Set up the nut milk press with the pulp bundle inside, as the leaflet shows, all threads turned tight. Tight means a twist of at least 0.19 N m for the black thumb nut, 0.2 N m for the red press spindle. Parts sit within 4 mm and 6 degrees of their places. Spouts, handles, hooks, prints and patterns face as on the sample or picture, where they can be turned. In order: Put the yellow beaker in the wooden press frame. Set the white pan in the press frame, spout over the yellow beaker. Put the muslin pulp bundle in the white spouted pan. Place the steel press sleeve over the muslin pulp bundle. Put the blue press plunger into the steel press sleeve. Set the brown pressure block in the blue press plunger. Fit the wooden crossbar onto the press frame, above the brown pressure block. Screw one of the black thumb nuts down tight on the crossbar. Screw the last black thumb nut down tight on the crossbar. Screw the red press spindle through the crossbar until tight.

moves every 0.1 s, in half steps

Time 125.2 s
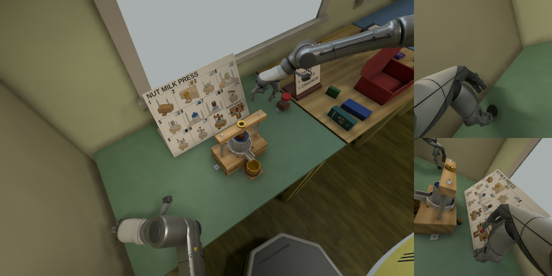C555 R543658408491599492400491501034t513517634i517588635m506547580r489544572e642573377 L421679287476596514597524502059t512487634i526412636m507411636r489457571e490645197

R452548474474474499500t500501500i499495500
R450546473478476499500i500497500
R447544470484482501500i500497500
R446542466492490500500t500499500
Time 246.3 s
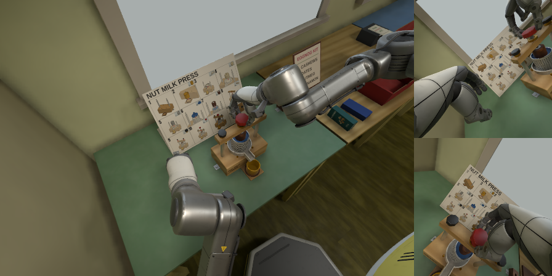C555 R517633364500600500441500581037t514522634i530575636m507576635r489547560e618587372 L469638316483595526529530409044t514479634i526419635m507419636r489457571e481643205

R499498496500546498500t504531491
R500500498500532500500t504532491m499484495
Rt504532490i495484495m499483494e482498496
R506500501502510500500t504532490
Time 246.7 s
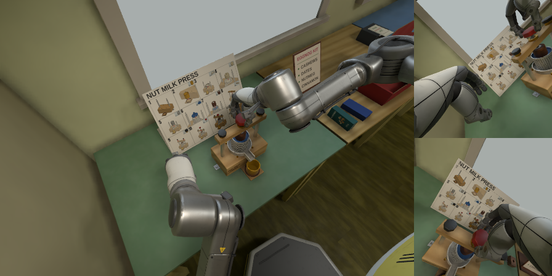C555 R516633363500600500453500588037t514522634i529574635m507577635r489547560e613589371 L469638316483595526529530409044t514479634i526419635m507419636r489457571e481643205

Rt504532490
Rt505532490i494485495
R504498501t503524494i496488497m499487496
Rt501508499i498496499m500495499
R504498501500506500500t500499500i500501500m500501500
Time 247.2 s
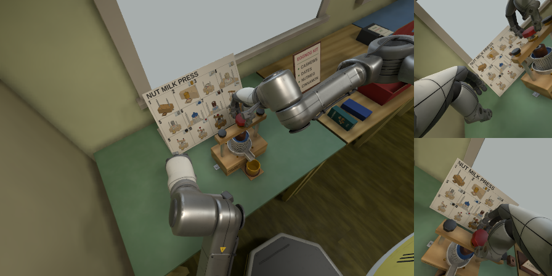C555 R516633363500600500454500589039t514521634i530574635m507578636r489547560e612589371 L469638316483595526529530409044t514479634i526419635m507419636r489457571e481643205

hold
Ri499501500
Rt500500499i499501500m500501500
R504498499t500498500i500503500m500503500
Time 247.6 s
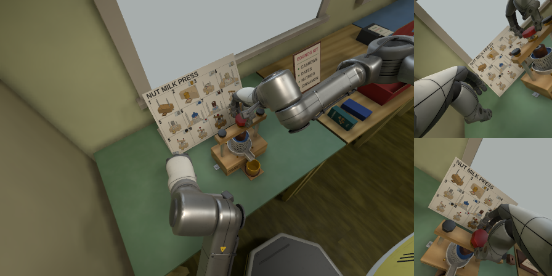C555 R516633364500600500456500590043t513519634i530577636m507579636r489547560e612589371 L469638316483595526529530409044t514479634i526419635m507419636r489457571e481643205

Rt499495500i499508500m500506500r500499503
Rt499493500i497512499m500509500r500499506
Ri497510500m500508500r500499506
Rm499504500r500499506
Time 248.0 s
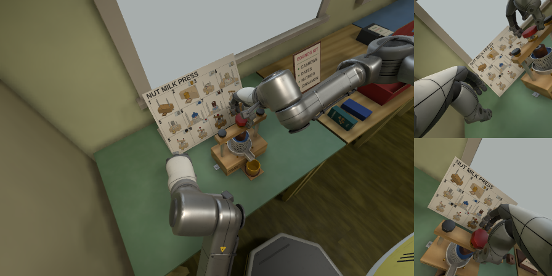C555 R516633364500600500456500590060t512513634i527589635m507589636r489545566e612589371 L469638316483595526529530409044t514479634i526419635m507419636r489457571e481643205

Rt500499500i499501500r500498505
R502494498i499500500r500498504
R502480498502500502500t499497500i499504500m500504500
R505462497505500507500t499493500i499508500m500507500
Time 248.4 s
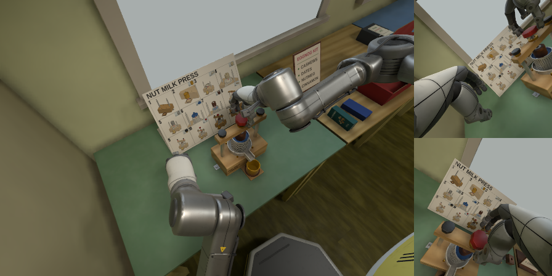C555 R516630364499600501456499590064t512511634i526591636m507591636r489543571e612588371 L469638316483595526529530409044t514479634i526419635m507419636r489457571e481643205

R514442491508500512500t499491500i500509500m500509500e512478509
R524430485509500514500e520474512
R543432472511500515500
R557444461511500515500t500499500
